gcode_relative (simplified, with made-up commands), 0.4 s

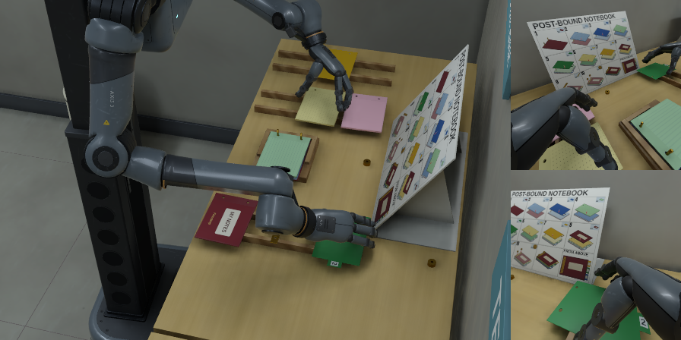R 517 -252 45, 17 57 -81, 98 -9 15, 96, tips 17 -15 120, 29 105 124, 6 110 123, -18 110 119. L 421 145 88, -17 -44 -88, -96 26 5, 96, tips 17 12 122, 29 -104 124, 6 -107 124, -18 -107 121. Base. Camera 552 -1443 1288, -14 73 -67, 98 17 -2

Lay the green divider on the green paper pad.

T1 G91 G1 X4.1 Y1.2 Z-20.8 A-0.5 B-0.1 C-0.7 S96.0
